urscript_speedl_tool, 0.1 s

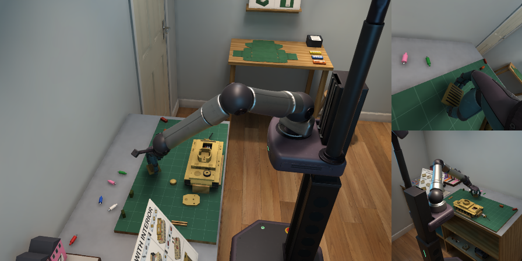R -181 946 1057, 0 100 0, -39 0 92, 52, tips 16 14 124, 24 81 125, 6 81 125, -10 41 57, -21 41 51. Base. Camera 1010, 0 58 82, 100 0 0

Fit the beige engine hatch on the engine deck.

speedl(in_tool([-0.136, 0.026, -0.192, -0.01, 0.00, 0.49]), a=5)
rq_move(156)
set_thumb([0.000, 0.000, 0.000])
set_index([0.000, 0.000, 0.000])
set_middle([0.000, 0.000, 0.000])
set_ring([0.000, 0.000, 0.000])
set_little([-0.004, 0.009, -0.008])
set_base([0.000, 0.000, 0.00])
